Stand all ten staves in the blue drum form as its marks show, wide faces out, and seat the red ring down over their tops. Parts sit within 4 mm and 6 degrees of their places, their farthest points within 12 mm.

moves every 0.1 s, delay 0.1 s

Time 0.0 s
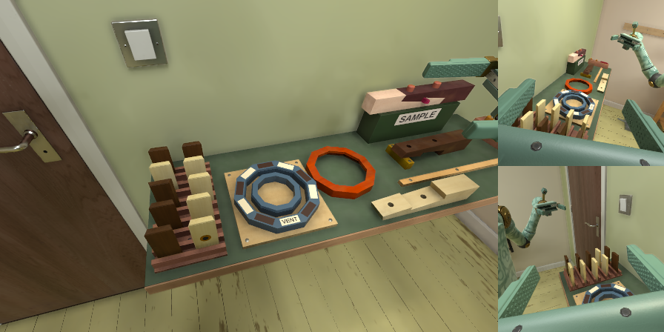C544 R564533316401506508507484598110e619580260 L431538296586507551550505414110e385594226 E499544

hold
B501496503
B505487510
B511474519
B516462527
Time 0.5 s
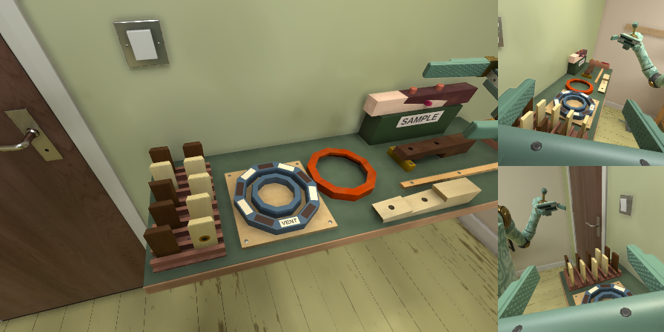C544 R564533316401507508507484598110e619580259 L431538296586507551550505414110e384594226 E499544

B519452533
R502500500 B522446538
B524444541
B523446540
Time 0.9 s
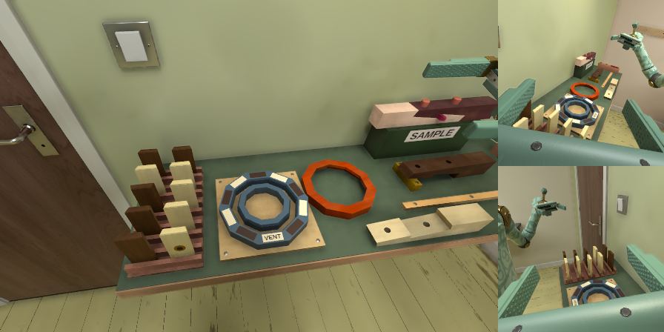C544 R564533316401506508507484598110e617580257 L431538296586507551550505414110e382594227 E499544

L499500500 B521450536
B518457531
B514467524
B508478515
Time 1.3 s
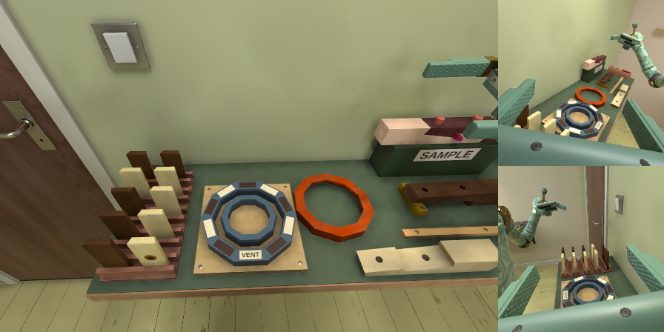C544 R564533316400506508507484598110e617580258 L431538296586507551550505414110e382594226 E499544

B503491506
hold
hold
hold
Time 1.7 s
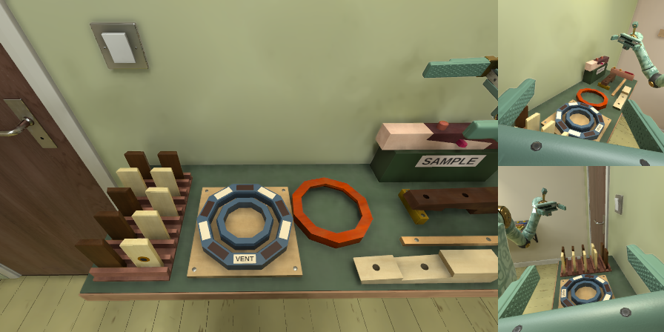C544 R564533316401506508507484598110e620580260 L431538296586507551550505414110e385594226 E499544

hold
hold
hold
hold
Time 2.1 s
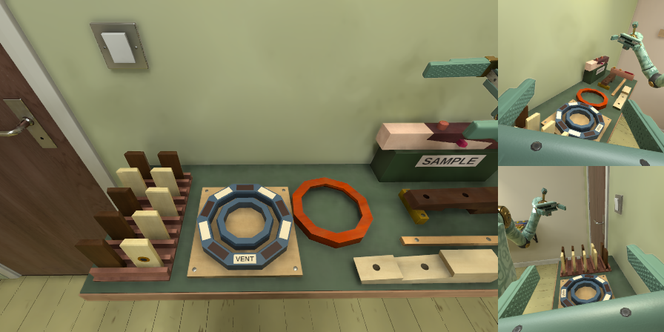C544 R564533316401506508507484598110e619580260 L431538296586507551550505414110e385594226 E499544

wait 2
E500508
E502525
E503540
E502539
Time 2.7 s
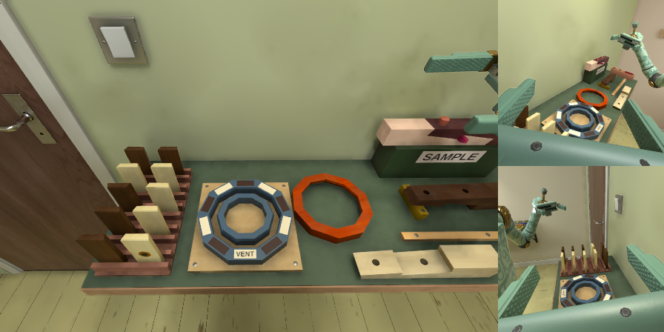C546 R564532317401506508507484598110e619580260 L431537296586507550550505414110e385594226 E500546

hold
hold
hold
hold
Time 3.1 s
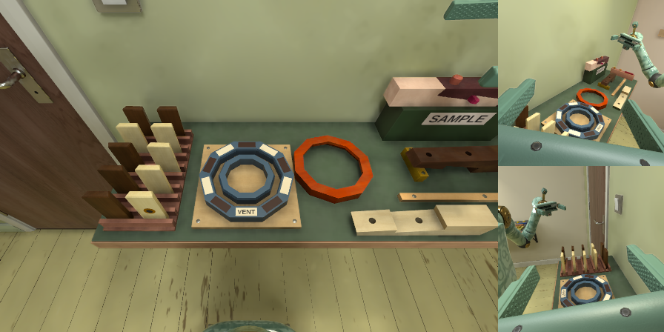C554 R565530318401506509508484598110e620577261 L432535298586507550550505413110e385591229 E500554

hold
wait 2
R508509495497504498460 L496506510500501502460
R516521490493508495460 L493514521500503505460
R521535482489511489460 L492523533500505509460
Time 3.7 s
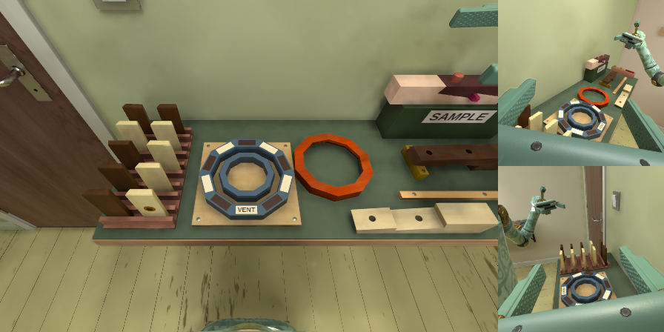C554 R567533317401509513512487598077e620577259 L431537302587509549548506413093e384590229 E500554

R522546474487511483464e516499449 L492530542500507512487
R516550469488506477500e516491454 L495536545498509514500
R508547470490499475500 L499539544496511515500
R501537476494494478500 L502543542495513517500e485465541
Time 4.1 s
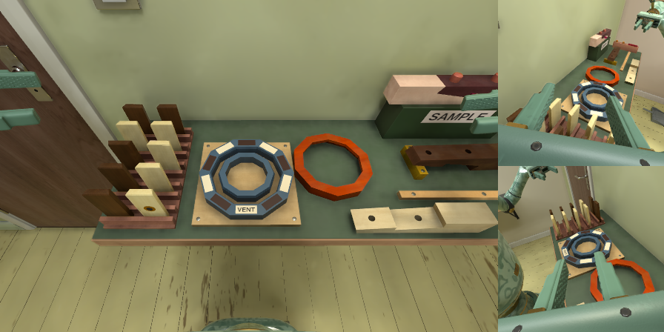C554 R574552306410537521522499597034e627577239 L428550319589526537536512407064e376580237 E500554

R498524484497493485500 L503545540493514519500e494469549
R498512492498495492500 L502544535491516520500e504474554
L499540529491516520500e512478554
R501500499500499499500 L498530520492513517500
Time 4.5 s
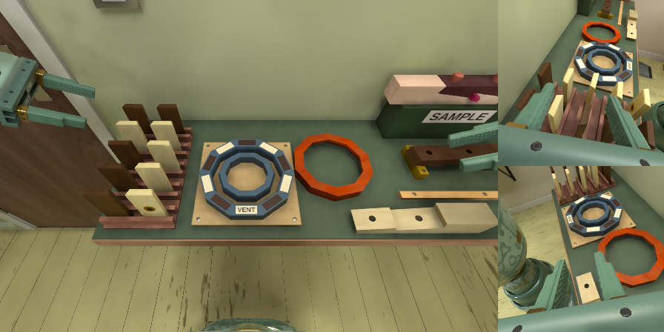C554 R574561300417554512515500599034e631571234 L429569335584552513511508401064e374567257 E500554

L497519512493509513500
R500499499 L497509506496504508500
L499502502499501503500
hold
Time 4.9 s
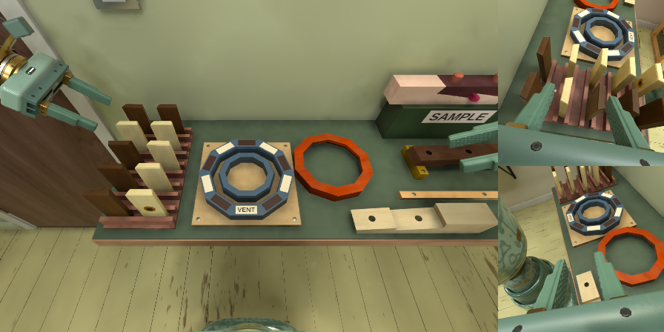C554 R574561300417555512514500599034e631570234 L427577340575566499499500400064e378561271 E500554

hold
hold
hold
L505507504500499500469
L511515510501499501500
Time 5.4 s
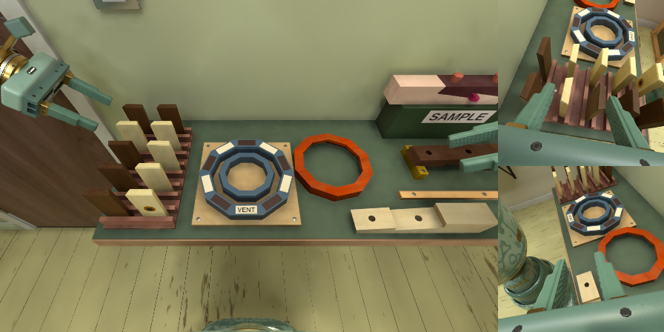C554 R574561300417555512514500599034e631570234 L428577341575566500500500400064e378561271 E500554

L515521511
L515523509501499501500
L513521505
L510517501
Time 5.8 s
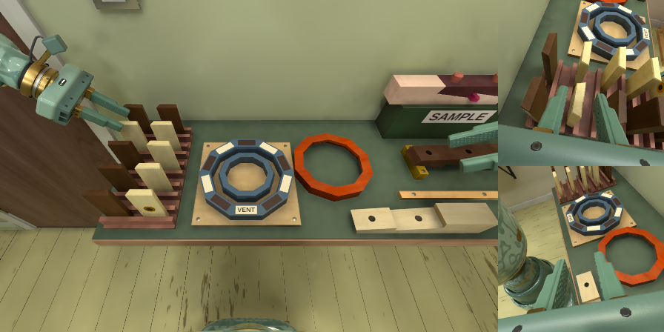C554 R574561300417555512514500599034e631570234 L434586345575567501501501400033e382565274 E500554

L506510499
hold
L500499500
L500499500500500500466
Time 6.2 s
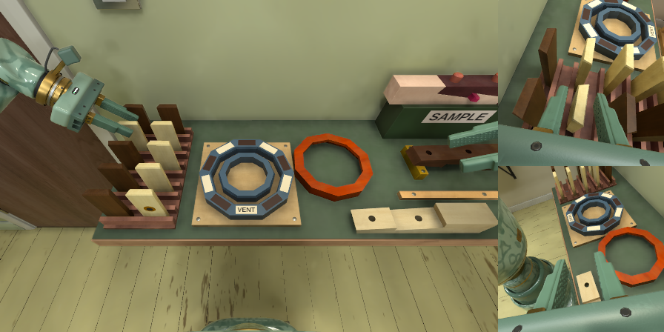C554 R574561300417555512514500599034e631570234 L436590345574567501501501400033e383568274 E500554

hold
hold
hold
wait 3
L500489499
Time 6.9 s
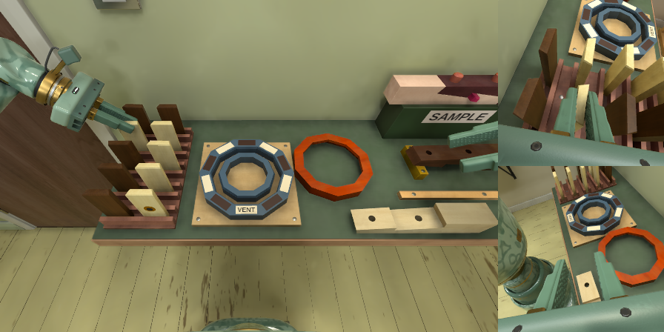C554 R574561300417555512514500599034e631570234 L436590345574567501501501400012e383568274 E500554

L500476499500501500500
L500463499500506500500
L500453498500512500500
L500448497500517500500
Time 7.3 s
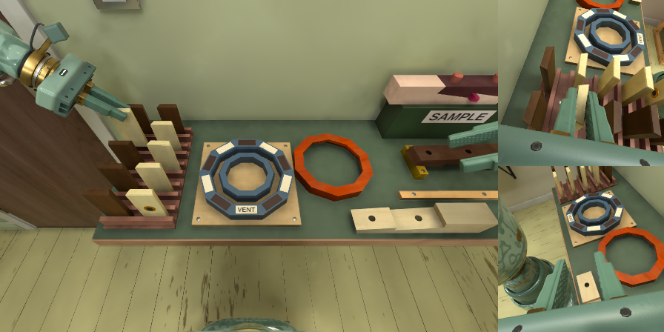C554 R574561300417555512514500599034e631570234 L436578345574567497495501400012e383563277 E500554

L502449495500520500500
L509456488500521500500
L518468481500522499500
L528481473500522499500e512491513
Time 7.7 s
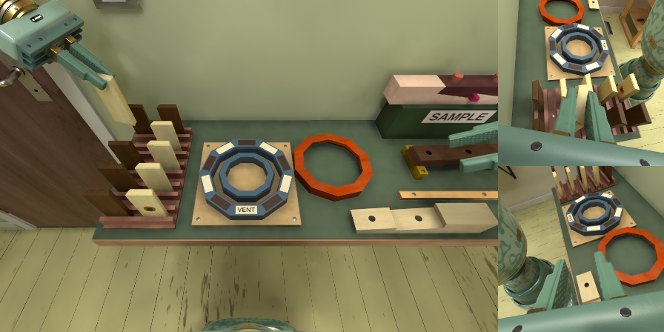C554 R574561300417555512514500599034e631570234 L438558341570567476466501406012e387548287 E500554

L536491467499521500500
L539497465499521500500
L541499466499521499500
L543499471500520499500
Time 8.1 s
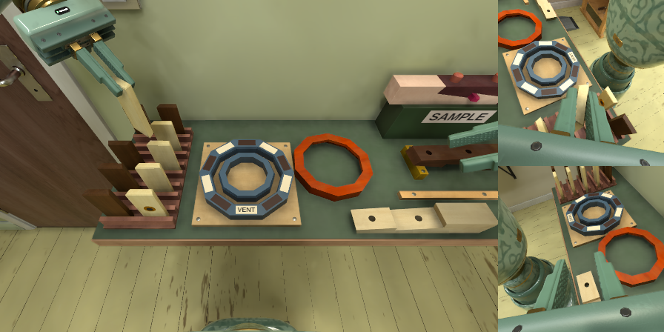C554 R574561300417555512514500599034e631570234 L454554327559567454438500422012e392545292 E500554

L546500477500521499500
L547502484499521499500
L545505489499521499500
L535518492500521499500
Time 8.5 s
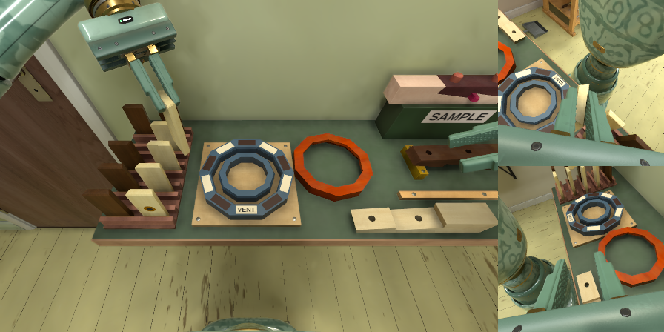C554 R574561300417555512514500599034e631570234 L473555318542566437417500445012e405545300 E500554

L523532495500520500500e529491512
L512543498500514500500e520499507
L506546501501508500500
L504539500
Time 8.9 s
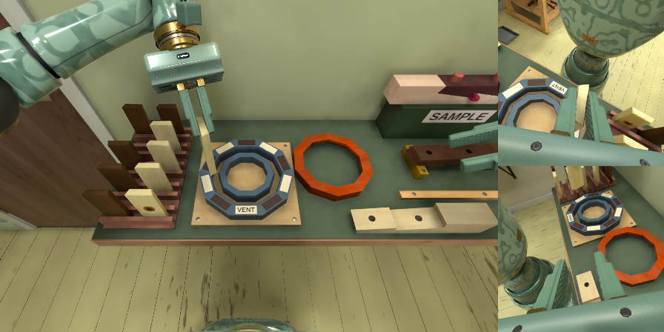C554 R574561300417555512514500599034e631570234 L482570317524565428405500467012e418542305 E500554

L503527500
L501513500
L500504500
hold
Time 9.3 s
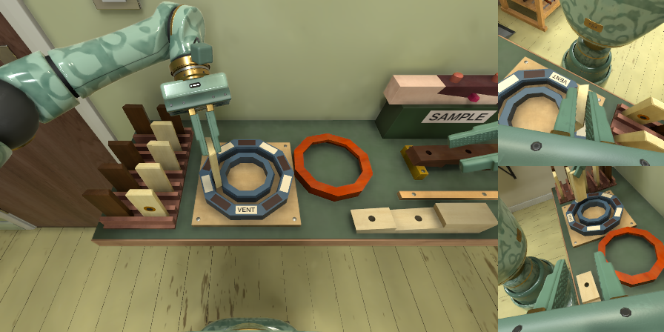C554 R574561300417555512514500599034e631570234 L483580317523566428405500469012e420547305 E500554

hold
L499504500501500500500
L499509501
L499510501501499501500
L499508500
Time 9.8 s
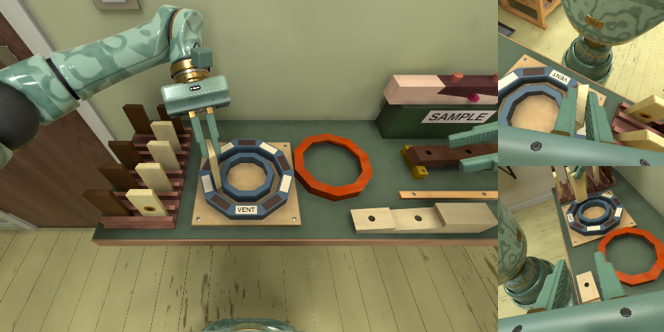C554 R574561300417555512514500599034e631570234 L483582318523566429405500469012e420548305 E500554

L499509499
L500511499
L500511500
L500510500
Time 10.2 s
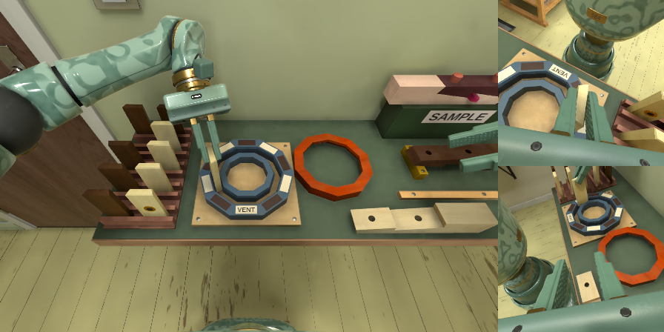C554 R574561300417555512514500599034e631570234 L483587318523567429405499468012e420550305 E500554

hold
hold
hold
L500501500500500500522
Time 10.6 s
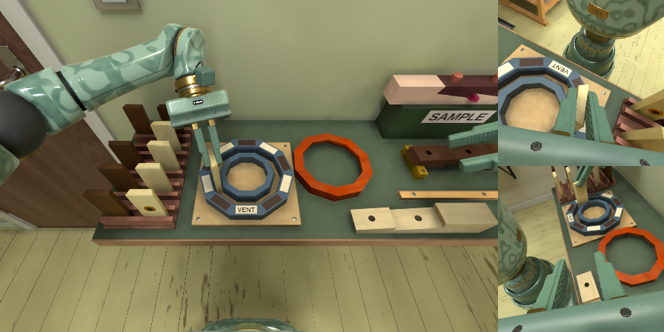C554 R574561300417555512514500599034e631570234 L483589318523567429405499468012e420552305 E500554

hold
hold
hold
L500497499
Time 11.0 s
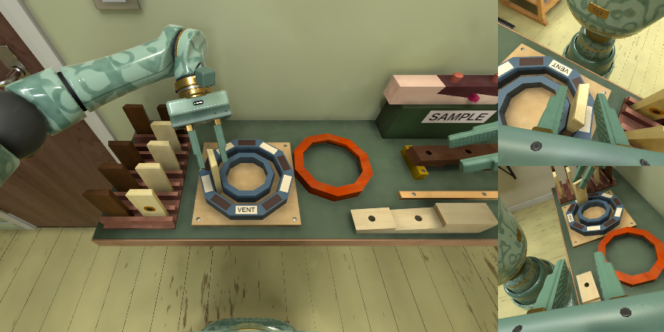C554 R574561300417555512514500599034e631570234 L483589318523567429405499468034e421552305 E500554

L500489499
L499479500500499500500
L495473502500493500500
L492474504499486499500
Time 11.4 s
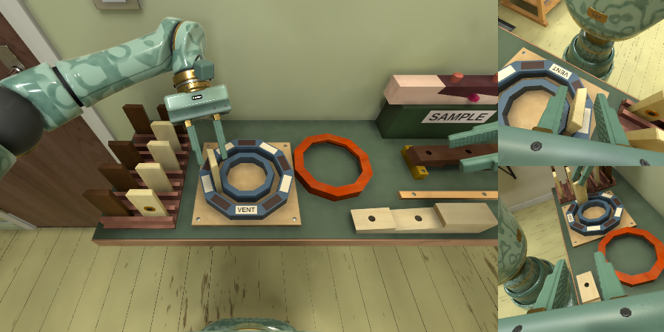C554 R574561300417555512514500599034e631570234 L483585318523567430405499468034e420549305 E500554

L489480506498482499500
L488488507498479499500
L488492508498478499500
L487494510498479499500e477518484
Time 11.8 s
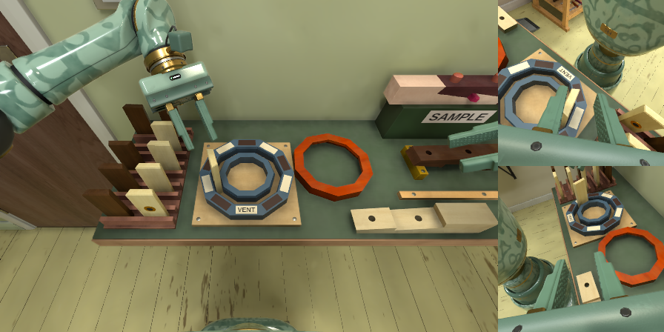C554 R574561300417555512514500599034e631570234 L479576320541566437416500445034e410551301 E500554

L487495512498479498500e480517484
L487496514498478498500
L486497517498478499500
L485499520499479499500
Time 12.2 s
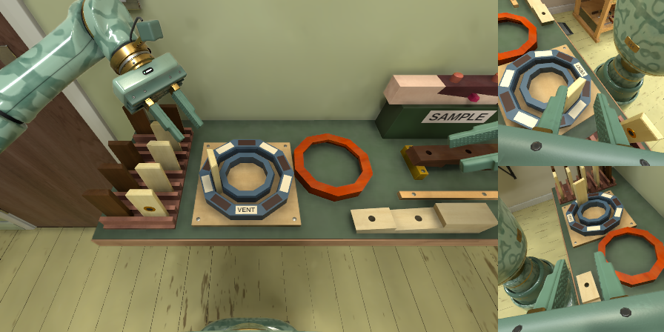C554 R574561300417555512514500599034e631570234 L473574326561563452438500421034e400558294 E500554

L484501523499479498500
L483502526499478498500
L481505531500479498500
L479507537500479498500
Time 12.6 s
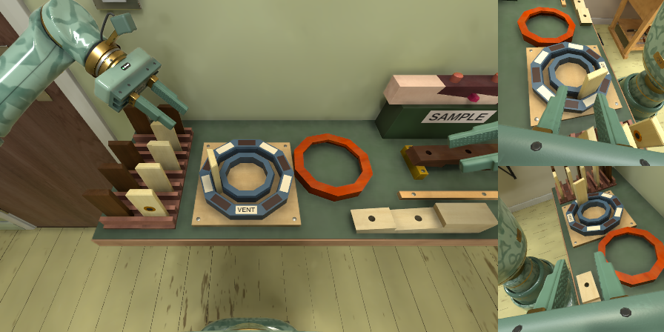C554 R574561300417555512515500599034e631570234 L466574336575560473467499406034e394562288 E500554

L478510542500482499500
L479512542500485499500
L484511534500490499500
L489508524500493500500
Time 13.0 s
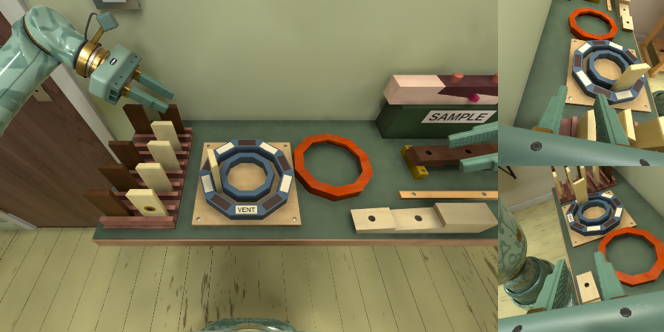C554 R574561300417555512515500599034e631570234 L457578353581558494493500400034e394563288 E500554

L495504512
L499500503501499500500
L500499500
hold
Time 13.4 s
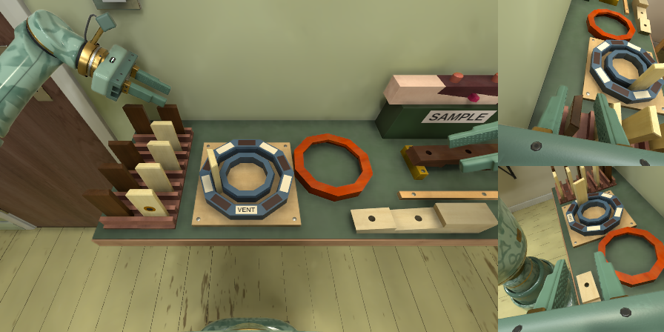C554 R574561300417555512515500599034e631570234 L454580359582558499500500400034e396562290 E500554

hold
Le496495500
Le493488500
L500499499e492484500
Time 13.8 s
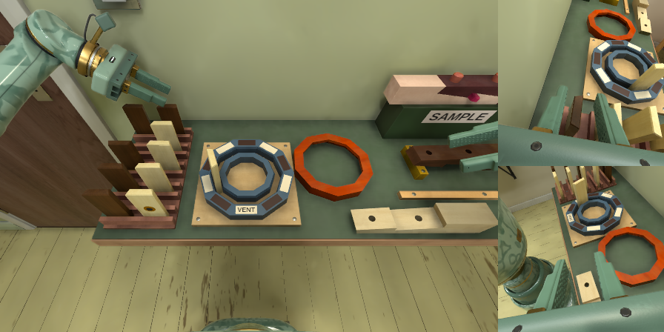C554 R574561300417555512515500599034e631570234 L454580359582558500500500400034e395561289 E500554

Le492482500
L501500499e493482501
Le494482501
Le495482501
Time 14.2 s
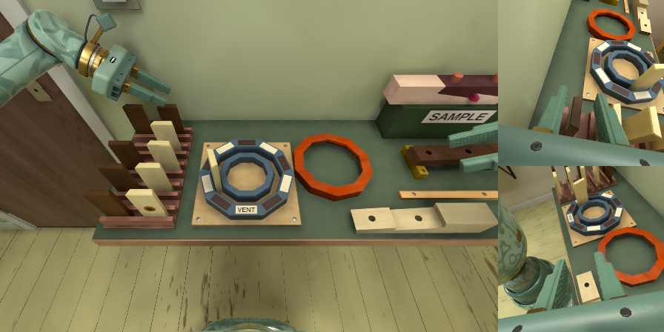C554 R574561300417555512515500599034e631570234 L454580359582558500500500400034e392554290 E500554

hold
hold
hold
L501508500500500501500
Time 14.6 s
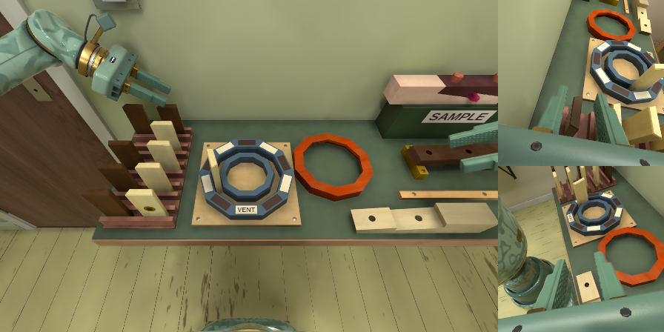C554 R574561300417555512514500599034e631570234 L454580359582558500500500400034e391549290 E500554

L502516500
L502519500501499501500
L501517500
L500510499
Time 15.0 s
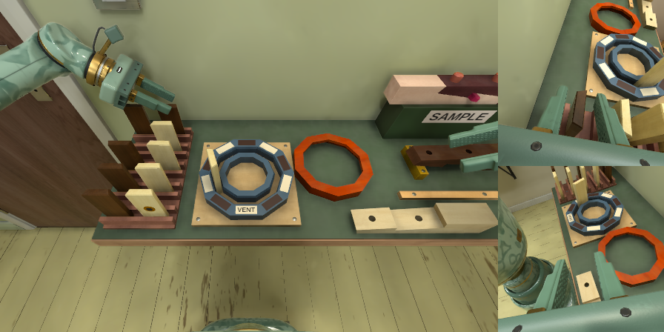C554 R574561300417555512514500599034e631570234 L455587360581559501500501400034e391551290 E500554

hold
hold
L500499500500499500466
hold
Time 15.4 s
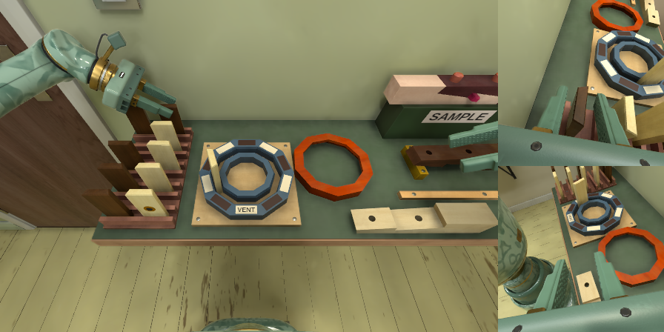C554 R574561300417555512514500599034e631570234 L455589360581559501501501400032e391553289 E500554

hold
hold
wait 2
L500489499
L501479500500499501500
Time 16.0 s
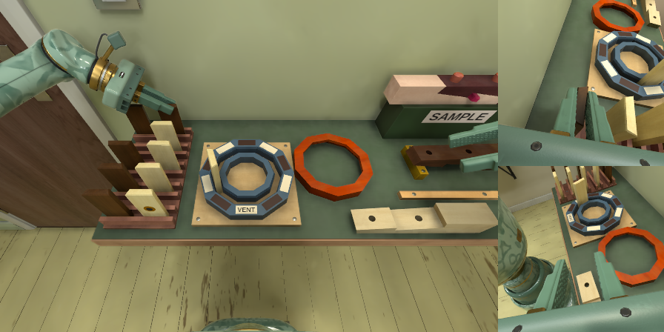C554 R574561300417555512514500599034e631570234 L455588360581559502501501400012e391553289 E500554

L508474501500491501500
L515476502500483500500
L519483502500477500500
L520491502500474500500
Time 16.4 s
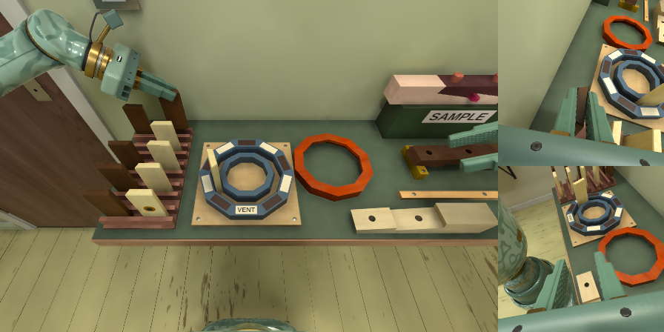C554 R574561300417555512514500599034e631570234 L459578361579560516519501402012e387550287 E500554

L521496502500472500500
L521497502499472499500
L521497501499473499500e500487503
L521497500499473500500e506489509
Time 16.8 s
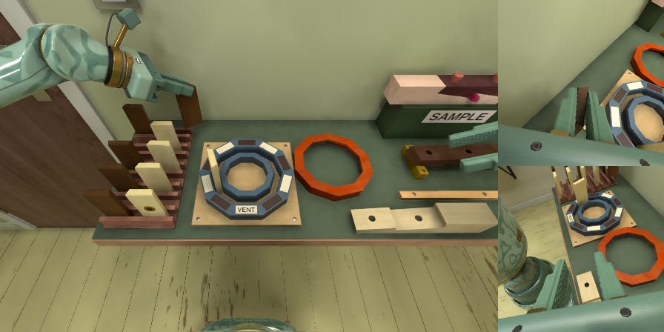C554 R574561300417555512514500599034e631570234 L468577362566559546556501417012e383548283 E500554

L521497499499472500500e513497514
L520497499500472500500
L517497498501476499500
L515497497500480499500
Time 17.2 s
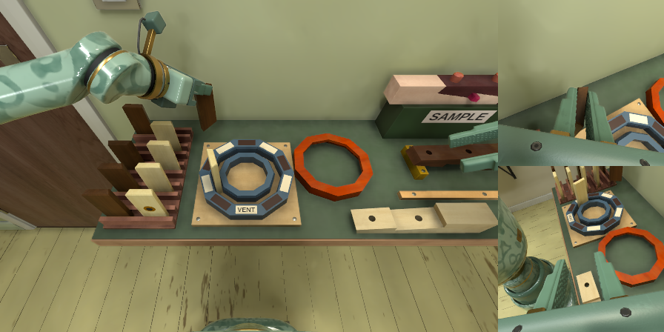C554 R574561300417555512514500599034e631570234 L477575361544559568583501445012e389546289 E500554

L516498495499483500500e525471522
L520500492499485500500e534429525
L515501492500485501500e542412519
L508501492500484501500e546432512
